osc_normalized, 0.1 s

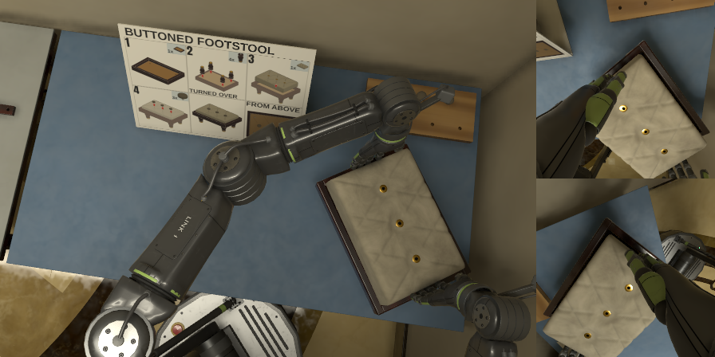R 573 41 251, 13 84 -52, -15 -50 -85, 30, tips 55 104 75, 27 144 96, 5 154 101, -17 146 96, -40 122 85. L 597 191 260, -18 -84 -52, -3 -52 85, 30, tips 55 -104 75, 27 -144 96, 5 -154 101, -18 -145 97, -40 -123 85. Base. Camera 287 189 1236, 10 15 -98, 84 -54 0

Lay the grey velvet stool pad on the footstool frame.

[0.002, 0.001, -0.032, 0.000, 0.000, 0.000, 0.69, 0.000, 0.000, 0.000, 0.000, 0.000, 0.000, 0.000, 0.000, 0.000, 0.003, -0.010, 0.004, 0.000, 0.000, 0.000, -0.003, 0.002, -0.023, 0.000, 0.000, 0.000, 0.68, 0.000, 0.000, 0.000, -0.003, 0.006, 0.004, 0.000, 0.000, 0.000, 0.000, 0.000, 0.000, 0.000, 0.000, 0.000, 0.000, 0.000, 0.000]
